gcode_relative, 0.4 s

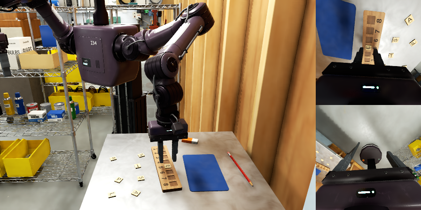R 531 15 1190, 0 0 -100, 0 -100 0, 110. L 331 553 943, 0 0 -100, 70 -71 0, 30. Camera 853 889 1361, -76 -54 -36, -58 82 -1

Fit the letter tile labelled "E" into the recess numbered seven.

T2 G91 G1 X0.8 Y0.4 Z-16.8
